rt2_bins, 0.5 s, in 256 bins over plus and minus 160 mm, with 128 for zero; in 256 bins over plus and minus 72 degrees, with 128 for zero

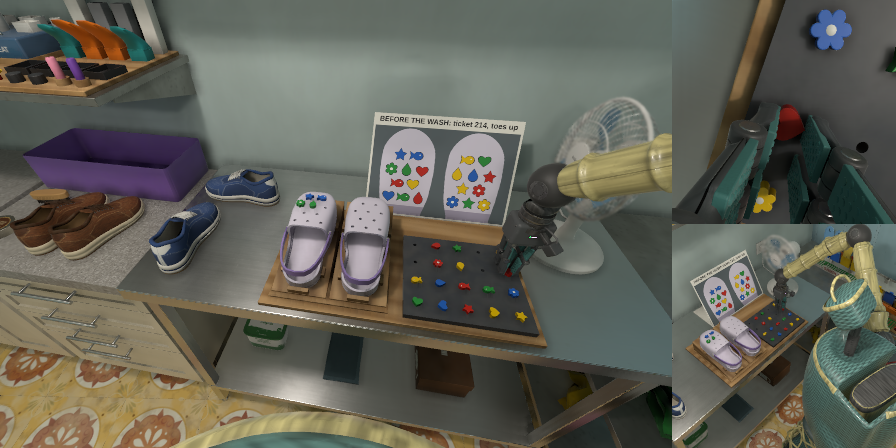R 735 -170 48, 0 0 -100, -30 95 0, 19. Base. Camera 127 32 614, 68 29 -67, 39 -92 0

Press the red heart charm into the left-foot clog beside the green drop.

0 127 135 162 128 129 134 226 128 128 128
